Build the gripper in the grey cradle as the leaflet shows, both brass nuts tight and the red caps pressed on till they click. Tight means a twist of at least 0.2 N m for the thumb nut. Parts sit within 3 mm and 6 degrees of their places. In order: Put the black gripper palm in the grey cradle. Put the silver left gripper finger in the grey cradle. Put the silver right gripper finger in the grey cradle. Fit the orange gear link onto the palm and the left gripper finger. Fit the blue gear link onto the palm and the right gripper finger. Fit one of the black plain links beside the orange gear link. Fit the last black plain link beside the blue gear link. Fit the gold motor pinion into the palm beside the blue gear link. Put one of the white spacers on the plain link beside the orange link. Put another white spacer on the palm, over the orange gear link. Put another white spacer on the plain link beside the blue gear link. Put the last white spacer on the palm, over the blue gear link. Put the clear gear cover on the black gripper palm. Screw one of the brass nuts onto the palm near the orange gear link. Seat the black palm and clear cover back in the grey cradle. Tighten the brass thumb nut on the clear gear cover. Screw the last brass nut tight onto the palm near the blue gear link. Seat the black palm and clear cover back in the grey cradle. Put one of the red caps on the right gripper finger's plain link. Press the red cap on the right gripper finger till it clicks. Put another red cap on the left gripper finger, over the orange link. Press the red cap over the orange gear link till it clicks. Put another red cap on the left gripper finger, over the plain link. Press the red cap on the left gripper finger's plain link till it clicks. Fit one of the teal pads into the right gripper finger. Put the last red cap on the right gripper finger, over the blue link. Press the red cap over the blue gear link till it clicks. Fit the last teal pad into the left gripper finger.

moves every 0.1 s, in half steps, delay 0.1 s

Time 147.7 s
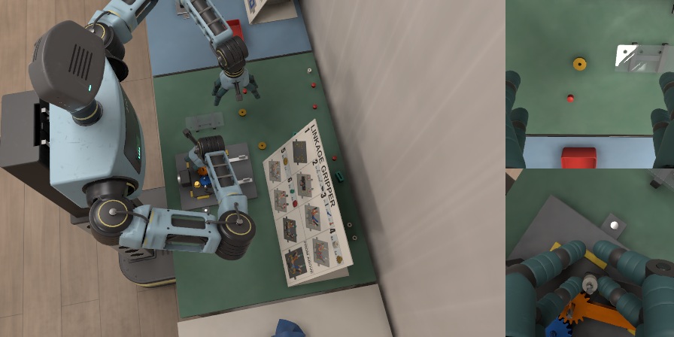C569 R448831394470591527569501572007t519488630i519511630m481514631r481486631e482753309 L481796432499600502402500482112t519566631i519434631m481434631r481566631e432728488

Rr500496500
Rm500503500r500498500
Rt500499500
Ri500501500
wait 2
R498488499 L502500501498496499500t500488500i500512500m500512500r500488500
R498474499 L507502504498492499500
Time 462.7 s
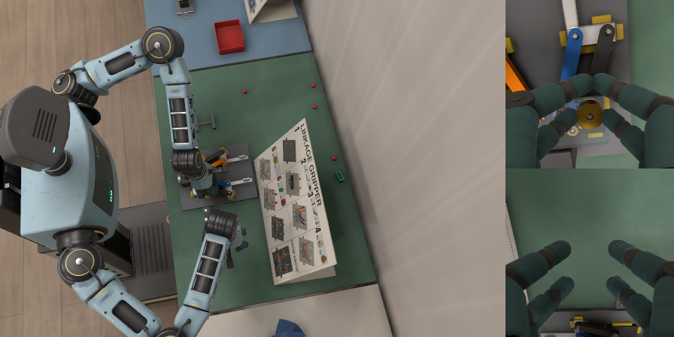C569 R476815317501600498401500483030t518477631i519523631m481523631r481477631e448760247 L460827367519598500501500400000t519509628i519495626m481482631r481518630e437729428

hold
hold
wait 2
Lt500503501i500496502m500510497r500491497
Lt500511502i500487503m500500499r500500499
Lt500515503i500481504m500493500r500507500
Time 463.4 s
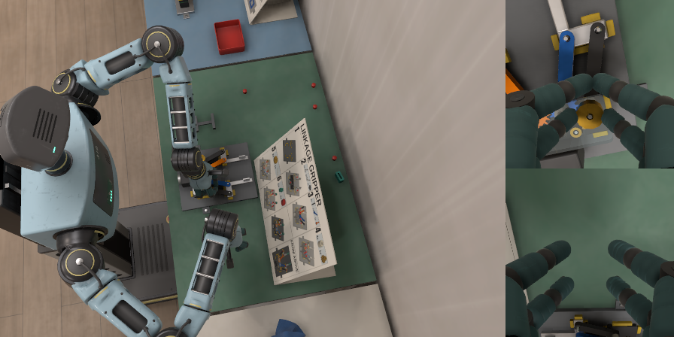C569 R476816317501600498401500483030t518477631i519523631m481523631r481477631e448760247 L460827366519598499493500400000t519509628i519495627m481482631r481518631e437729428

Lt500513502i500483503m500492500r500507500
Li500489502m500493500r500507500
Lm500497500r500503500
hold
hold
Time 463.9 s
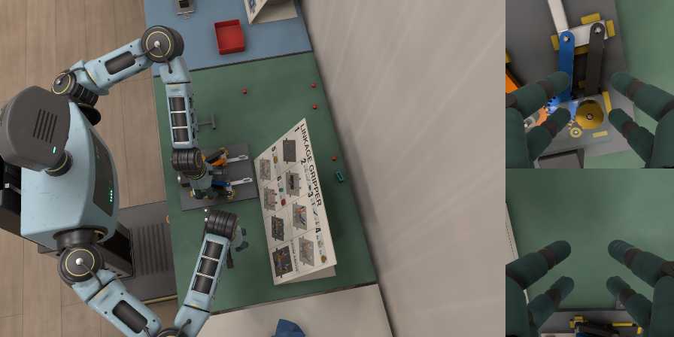C569 R476816317501600498401500483030t518477631i519523631m481523631r481477631e448760247 L460827366518598499493500400034t519525631i519475631m481474631r481526631e437729428

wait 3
L498500500500498498500
L499500502500482498500
L498500507500458500500
L496498509500426500500
L495498514500398500500
L491498515500378500500e508504475
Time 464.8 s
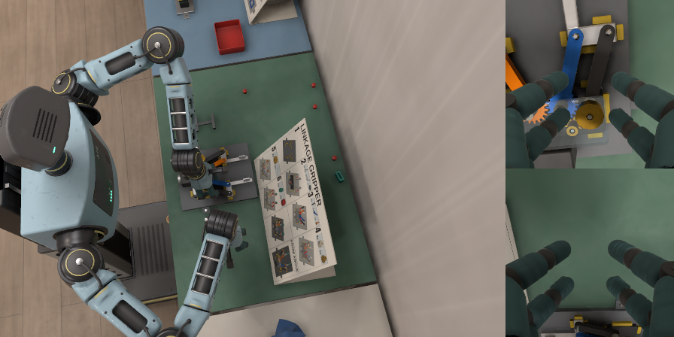C569 R476816317501600498401500483030t518477631i519523631m481523631r481477631e448760247 L460827367519598501506500400034t519525631i519475631m481474631r481526631e437729427

L489500515500370500500e508504475
L487500514500366500500
L486500510500366500500
L483500508502366500500
L483498506502372500500
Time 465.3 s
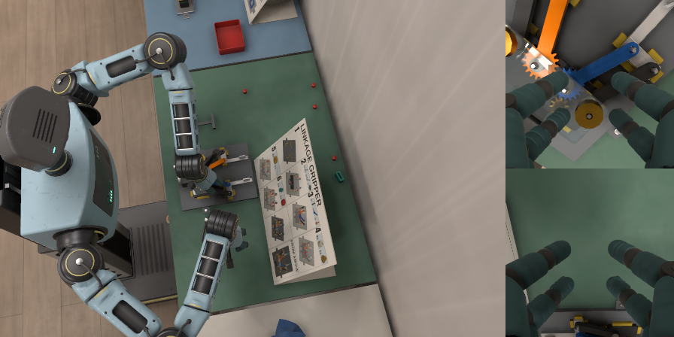C569 R476816317501600498401500483030t518477631i519523631m481523631r481477631e448760247 L458827370511598514578500437034t519525631i519475631m481474631r481526631e439730424

L486498503502406500500
hold
hold
L497500503500492500500
L499500502
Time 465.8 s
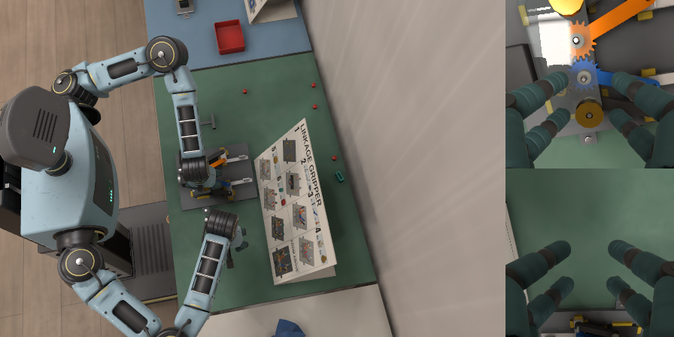C569 R476816317501600498401500483030t518477631i519523631m481523631r481477631e448760247 L456827370500598519600500500034t519525631i519475631m481474631r481526631e440732423

hold
L498500500500504500500t500496500i500504500m500504500r500496500
L500500500500520500500
L500502502500536498500t500496500i500505500m500504500
L500502502500534498500t500496500i500504500m500504500r500496500
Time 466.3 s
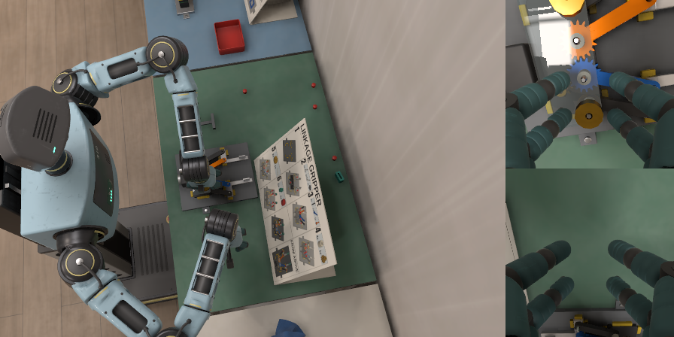C569 R476816317501600498401500483030t518477631i519523631m481523631r481477631e448760247 L456827370500598519600500499029t519523631i519477631m481477631r481523631e440732422

Lt500496500i500504500m500504500
L499500502500510500500t500496500i500504500m500504500r500496500
Lt500496500i500504500m500504500r500496500
Lt500496500i500504500m500501500
Lt500496500i500504500m500499500r500501500
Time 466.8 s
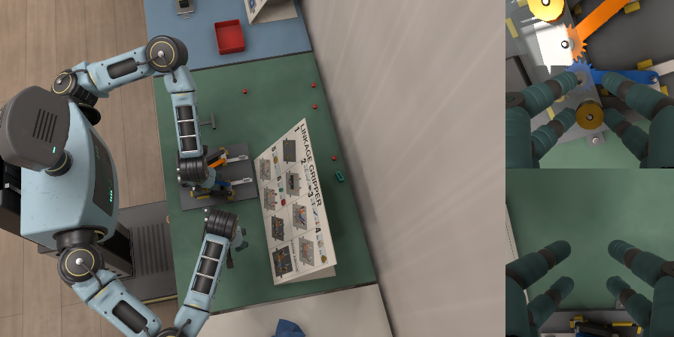C569 R476815317501600498401500483030t518477631i519523631m481523631r481477631e448760247 L456827371503598519599500484018t519517631i519483631m481481631r481519631e439732423

Lt500496500i500504500
Lt500496500i500504500
Lt500496500i500499500r500501500
L498498500t500496500
Lt500496500
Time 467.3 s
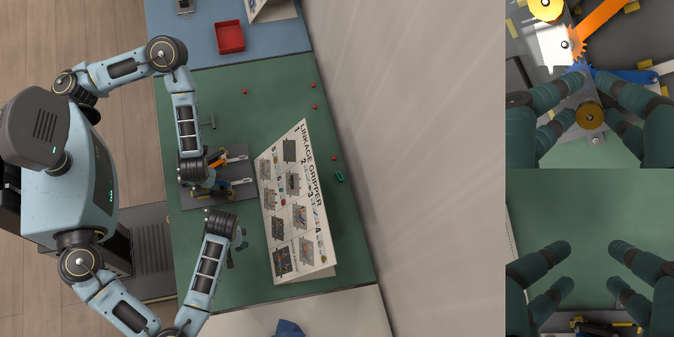C569 R476816317501600498401500483030t518477631i519523631m481523631r481477631e448760247 L456827371503598519599500484007t519511631i519488631m481480631r481520631e440732423

Lt500496500
L498500500500502500500t500496500i500499500
L498500500500506500500t500498499i500505499m500505499r500495499
L500500500500516500500t500492495i500517493m500517494r500483494
L502500501500532500500t500499500i500504500m500501500r500496500
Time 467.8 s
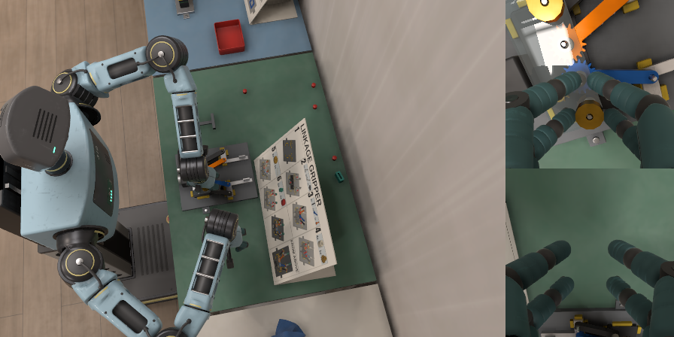C569 R476816317501600498401500483030t518477631i519523631m481523631r481477631e448760247 L456827370503598519599500483003t519505630i519486631m481480631r481520631e440732423

L504498499500556500500t500500502i500502502m500498501r500502501e498492499
L508498498500578498500i500501502
L509498494500600498500i500504501m500499500
L508500492500614500500i500506500
L508500490500622500500t500491495i500514493m500515495r500485495
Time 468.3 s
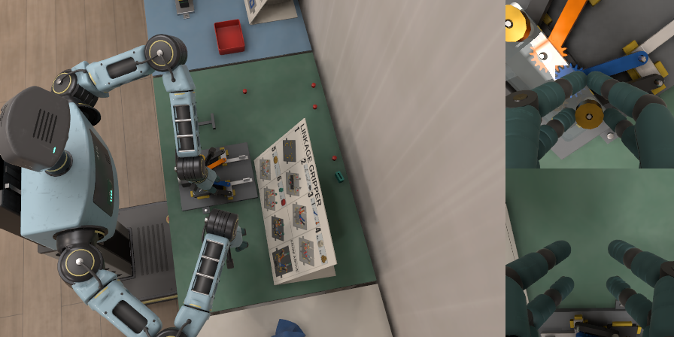C569 R476816317501600498401500483030t518477631i519523631m481523631r481477631e448760247 L458827370510598516584500446000t519505631i519490632m481480631r481520631e439730423

L506500490500626500500t500482489i500526483m500528487r500472487e493494520
L505500486498628500500t500477484i500533475m500536480r500465480e491492523
L503498487498622499500t500478486
L500498490500590498500i500532477
L499498494500552498500r500467481
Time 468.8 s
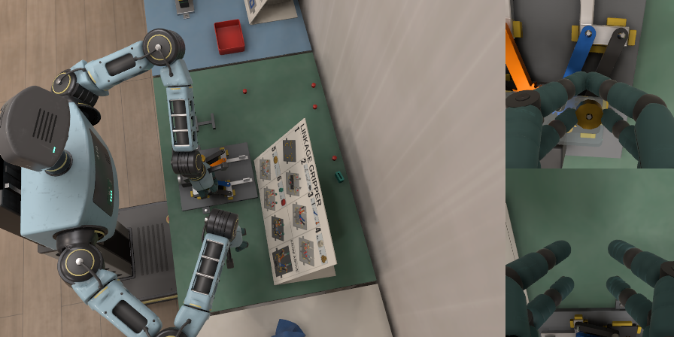C569 R476815317501600498401500483030t518477631i519523631m481523631r481477631e448760247 L459827367518598503516500401000t519502630i519493631m481483630r481516630e438729427

L500498498m500533481
hold
hold
L498498500500502500500
hold
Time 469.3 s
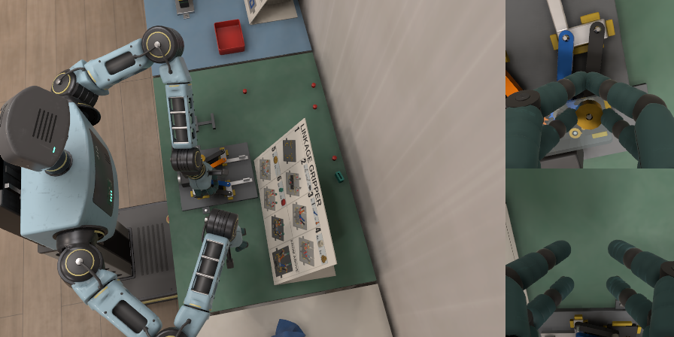C569 R476815317501600498401500483030t518477631i519523631m481523631r481477631e448760247 L460827366519598499493500400000t519502630i519493631m481483630r481517630e437729428

hold
L498498499500524500500
L497498495500548500500
L496498493500566500500
L496498493500570500500
L497498495500554500500
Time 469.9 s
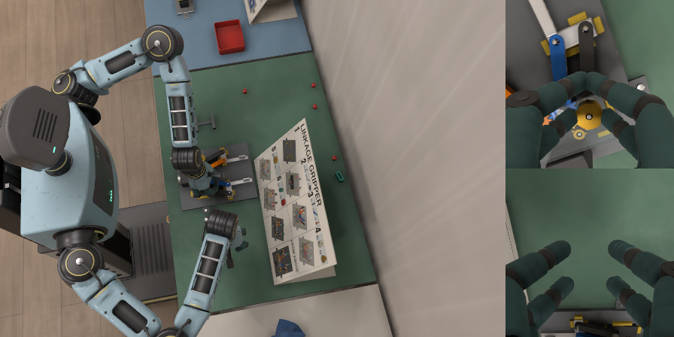C569 R476815317501600498401500483030t518477631i519523631m481523631r481477631e448760247 L459827366518598496479500402000t519502630i519493631m481483630r481516630e437729430

hold
hold
hold
hold
hold
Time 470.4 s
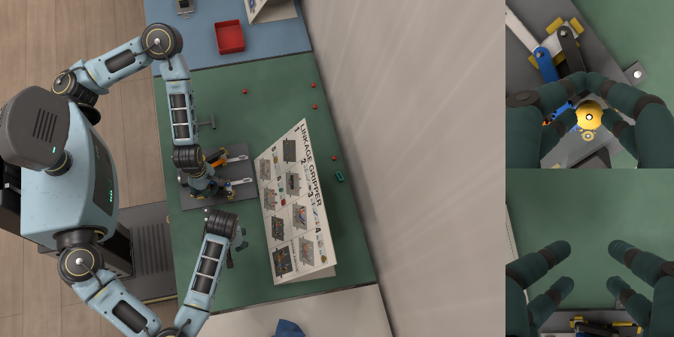C569 R476815317501600498401500483030t518477631i519523631m481523631r481477631e448760247 L459827365517598491453500412000t519502630i519493631m481483630r481517630e436730431

L498498499500526500500
L495498495500550500500
L493498496500568500500e496502509
L492498494500570500500
L493498496500554500500
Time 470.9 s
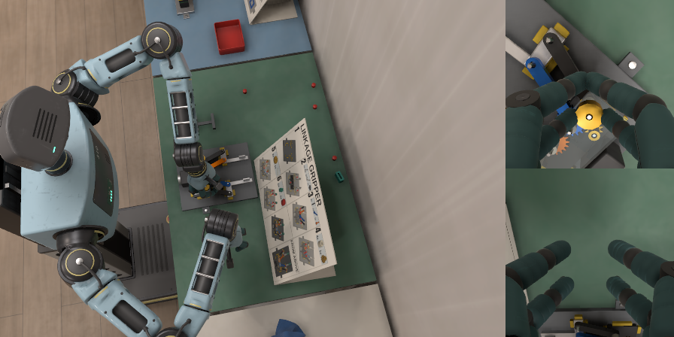C569 R476816317501600498401500483030t518477631i519523631m481523631r481477631e448760247 L459827364514598488436500423000t519502630i519493631m481483630r481517630e436730432

hold
hold
hold
hold
hold
L496498499500526500500
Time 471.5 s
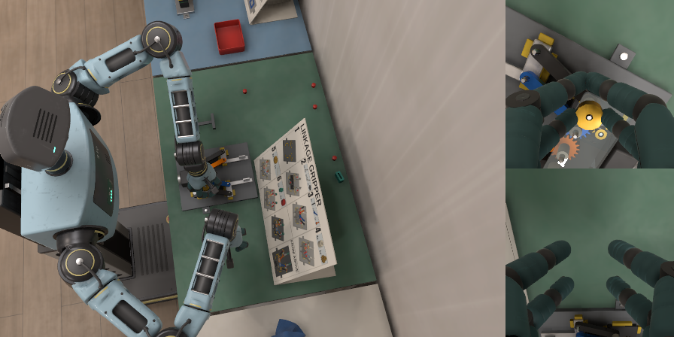C569 R476815317501600498401500483030t518477631i519523631m481523631r481477631e448760247 L458827363511598485420500440000t519502630i519493631m481483630r481517631e436730433

L494498499500550500500
L491498498500568500500
L491498498500572500500
L492498500500554500500
Lr500466480
